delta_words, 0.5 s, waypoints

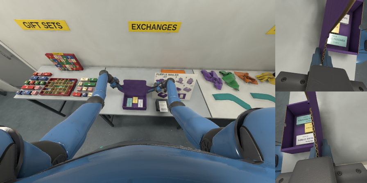R 121 782 524, -76 64 2, 4 1 100, 9. L -166 756 536, 53 85 -3, -4 -1 -100, 7. Base. Camera 927, 0 84 55, 100 0 0

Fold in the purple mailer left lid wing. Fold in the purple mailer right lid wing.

R up 1 tipaway 1 close 8 L near 1 close 6 B500500500
